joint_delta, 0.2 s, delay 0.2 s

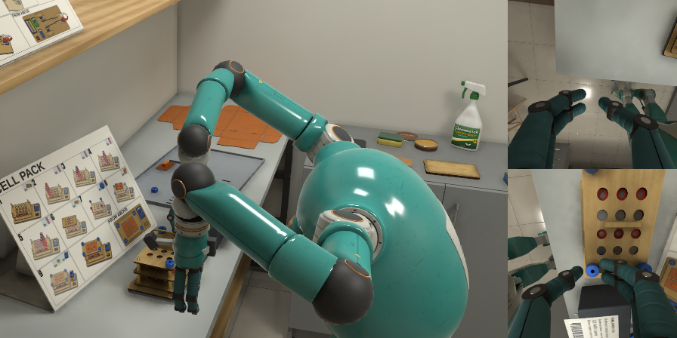R joints 146 40 -95 103 119 -75 97, 411 37 100, 1 0 -100, 98 -19 1, 24, tips 0 -22 145, 12 18 145, -12 20 147. L joints 126 115 -74 120 -64 104 -58, 360 393 171, 0 0 -100, -8 -100 0, 17, tips 0 18 145, 12 -17 146, -12 -17 147. Torso joints 381. Base. Camera 229 1321 858, 3 -91 -41, -100 -6 6

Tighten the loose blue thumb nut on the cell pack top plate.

R445503568503454451072502t500499500i500503502m500500500 L500499500500500499500501t500500500i500500500m500501500 B500500500
